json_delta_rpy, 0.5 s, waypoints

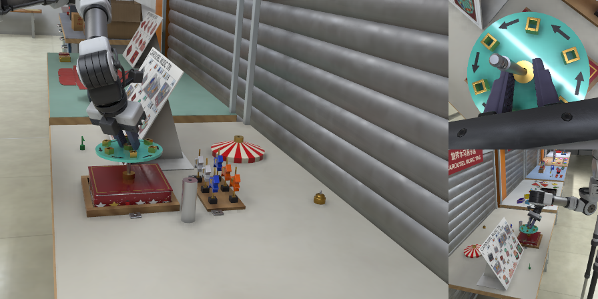R 642 -58 131, 34 46 -82, 80 -59 0, 23. Base. Camera 496 -1213 509, 29 90 -31, 96 -28 7

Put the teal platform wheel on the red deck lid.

{"arm": {"position": {"x": 0.0, "y": 0.0, "z": -52.0}, "rotation": {"roll": -0.3, "pitch": 0.2, "yaw": 0.0}, "grip": 0.00}, "base": {"forward": 0.2, "left": 0.0, "turn_left": 0.0}}
